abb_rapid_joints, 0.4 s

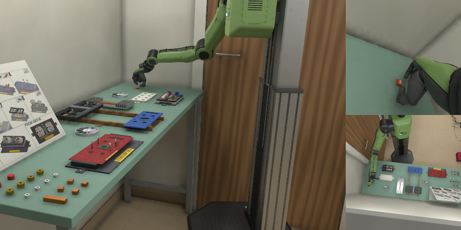R joints 15 35 63 -52 48, 517 -553 17, 2 -13 -99, 63 -77 12, 14, tips 17 26 106, 17 68 107, 7 44 74, -10 40 66. Torso joints 773. Base. Camera 405 1518 454, -4 -96 -28, -100 3 3
MoveAbsJ [15.1,35.5,63.5,-52.1,48.3], vmax, fine, tool0;
g_MoveTo 14.3;
Set_thumb [17.5,26.4,106.4];
Set_index [17.3,67.8,107.5];
Set_middle [6.6,43.6,74.2];
Set_ring [-9.9,40.2,66.0];
Set_torso [773.2];
Set_base [0.0,0.0,0.0];

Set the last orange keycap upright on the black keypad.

MoveAbsJ [18.1,34.2,56.3,-46.9,47.2], vmax, fine, tool0;
g_MoveTo 14.9;
Set_thumb [17.3,25.7,105.7];
Set_index [17.3,67.8,107.4];
Set_middle [6.6,43.5,74.2];
Set_ring [-9.8,40.2,65.4];
Set_base [0.1,0.0,0.0];
